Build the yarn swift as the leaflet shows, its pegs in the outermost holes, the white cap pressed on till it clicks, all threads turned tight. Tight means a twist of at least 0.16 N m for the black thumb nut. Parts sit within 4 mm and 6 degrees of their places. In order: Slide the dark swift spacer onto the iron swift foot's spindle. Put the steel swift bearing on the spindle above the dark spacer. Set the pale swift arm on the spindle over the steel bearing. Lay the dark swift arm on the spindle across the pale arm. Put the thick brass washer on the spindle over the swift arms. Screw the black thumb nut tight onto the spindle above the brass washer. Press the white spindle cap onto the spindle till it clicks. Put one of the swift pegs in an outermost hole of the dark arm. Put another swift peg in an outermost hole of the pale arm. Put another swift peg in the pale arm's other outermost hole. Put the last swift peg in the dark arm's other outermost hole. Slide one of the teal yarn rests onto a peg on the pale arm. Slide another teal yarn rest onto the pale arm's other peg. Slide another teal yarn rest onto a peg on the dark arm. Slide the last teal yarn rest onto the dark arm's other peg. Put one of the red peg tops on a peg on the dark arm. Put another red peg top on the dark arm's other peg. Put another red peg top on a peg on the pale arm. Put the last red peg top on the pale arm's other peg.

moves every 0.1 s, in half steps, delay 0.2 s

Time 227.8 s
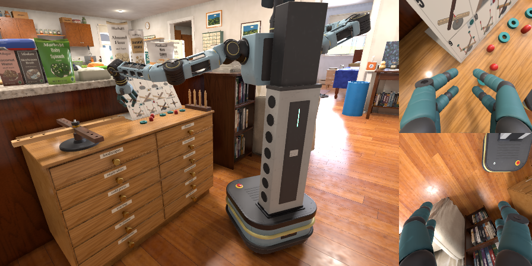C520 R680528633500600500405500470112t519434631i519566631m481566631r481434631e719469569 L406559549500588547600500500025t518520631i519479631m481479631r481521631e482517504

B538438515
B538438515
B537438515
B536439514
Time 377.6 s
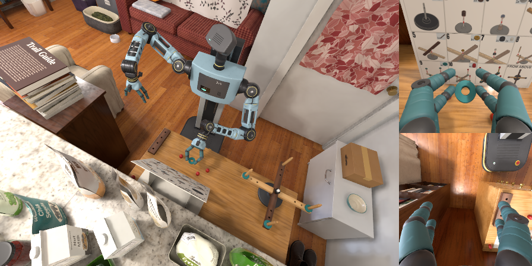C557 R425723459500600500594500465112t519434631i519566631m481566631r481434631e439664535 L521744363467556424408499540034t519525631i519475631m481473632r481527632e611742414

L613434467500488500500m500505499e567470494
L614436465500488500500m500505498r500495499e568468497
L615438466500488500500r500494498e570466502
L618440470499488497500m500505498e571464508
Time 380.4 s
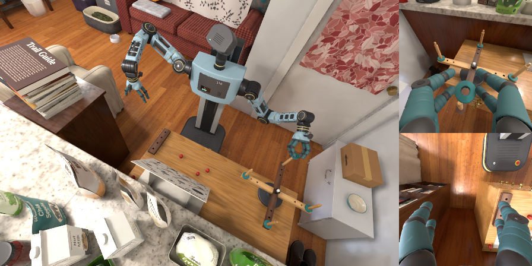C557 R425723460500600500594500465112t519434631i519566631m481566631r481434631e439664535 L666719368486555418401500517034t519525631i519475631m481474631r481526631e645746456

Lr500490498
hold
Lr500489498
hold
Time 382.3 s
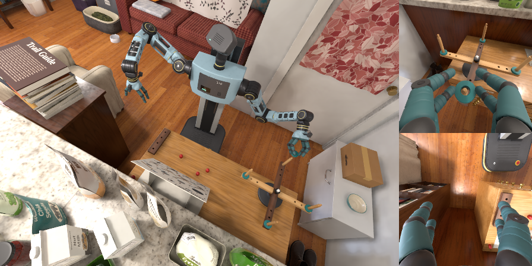C557 R425723459500600500594500465112t519434631i519566631m481566631r481434631e439664535 L668722371486556418401500517034t519525631i519475631m481474631r481526631e644747458

L498528483
L500524491500498500500
L499518497
L500514500r500488497
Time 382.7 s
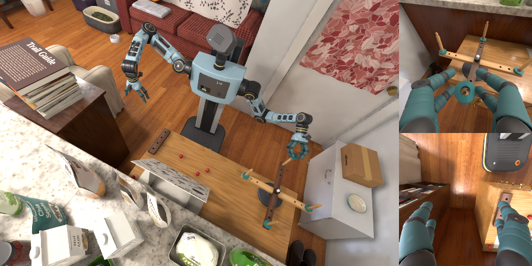C557 R425723459500600500594500465112t519434631i519566631m481566631r481434631e439664535 L668726369486556418401500517034t519525631i519475631m481474631r481526631e642748458

L502512501m500513496
L502514501
L502514501
L499512502
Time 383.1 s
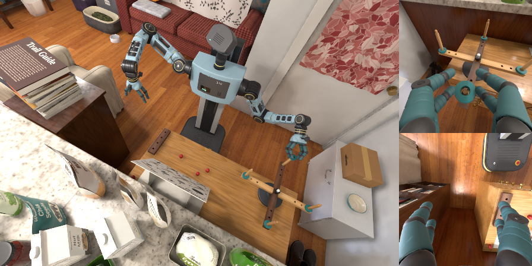C557 R425723459500600500594500465112t519434631i519566631m481566631r481434631e439664535 L668729368487556418401500516034t519525631i519475631m481474631r481526631e641749459

L499512502m500514497r500487497
L499512502
L502514501
L502514501
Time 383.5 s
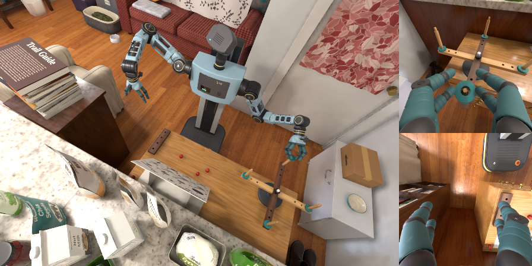C557 R425723459500600500594500465112t519434631i519566631m481566631r481434631e439664535 L667731368487556418401500516034t519525631i519475631m481474631r481526631e640750460

L502520501
L499530502m500514496
L499548502r500486497
L499564502
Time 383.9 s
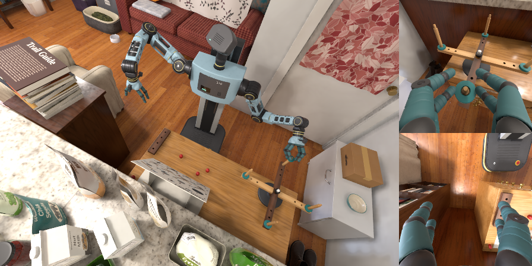C557 R425723459500600500594500465112t519434631i519566631m481566631r481434631e439664535 L668735368487556418401500516034t519525631i519475631m481474631r481526631e638751461

L501574503
L501576503
L502568501
L502556501
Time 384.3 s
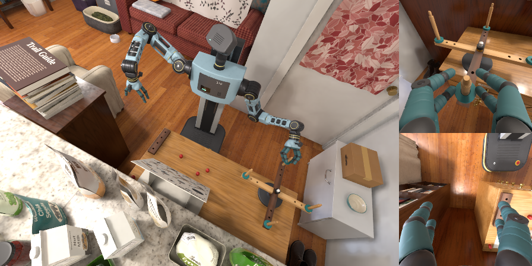C557 R425723459500600500594500465112t519434631i519566631m481566631r481434631e439664535 L668748368486556418401500516034t519525631i519475631m481474631r481526631e632754465

L499540502r500485497
L499526502
Lr500485496
L502504501
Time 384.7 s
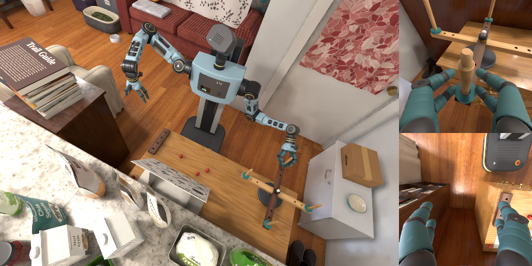C557 R425723459500600500594500465112t519434631i519566631m481566631r481434631e439664535 L667756368486556418401500516034t519525631i519475631m481474631r481526632e629755466

hold
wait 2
Lt500509500i500491500m500504498r500494497
Lm500502498r500496497
Lm500501498r500498498
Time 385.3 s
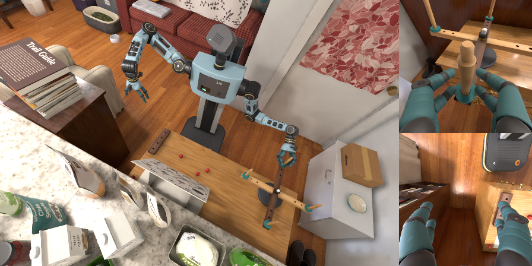C557 R425723460500600500594500465112t519434631i519566631m481566631r481434631e439664535 L668757368487556418401500516035t519526631i519474631m481474631r481526632e628755466

Lm500501499r500499499
Lm500500499r500501499
Lm500499500r500502500
Lm500498500r500503500
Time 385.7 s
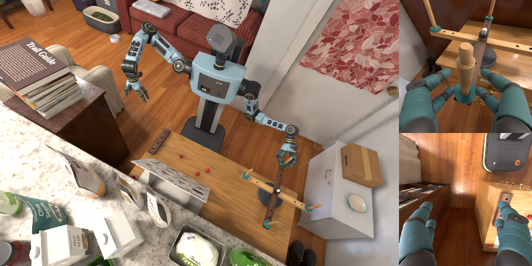C557 R425723459500600500594500465112t519434631i519566631m481566631r481434631e439664535 L668757368487556418401500516051t519534631i519466631m481472630r481527630e628755466

Lm500496501r500505501
Lm500495501r500506501
Lm500495501
hold
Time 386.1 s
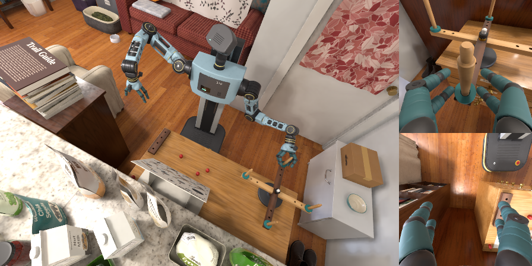C557 R425723459500600500594500465112t519434631i519566631m481566631r481434631e439664535 L668757368487556418401500516052t519534631i519466631m481470630r481531630e628755466

hold
L501480503t500495500i500505500m500505500r500495500
L500460504500502500500m500505500
L497446501500506500500t500495500i500505500m500505500
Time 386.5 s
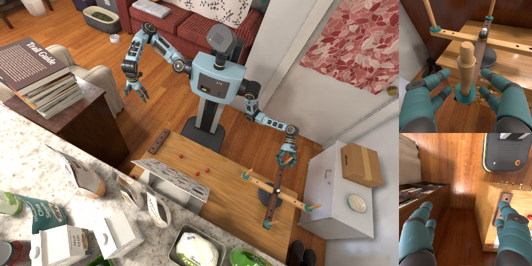C557 R425723459500600500594500465112t519434631i519566631m481566631r481434631e439664535 L668756368487556418401500516052t519534631i519466631m481466631r481534631e629755466

L494444490500512500500t500495500i500505500m500505500r500495500
L484438471500520500500t500498500i500502500m500502500r500499500
L476430452500526500500t500496499i500506499m500506499r500494499
L464424434500532500500t500498500i500503500m500503500r500497500
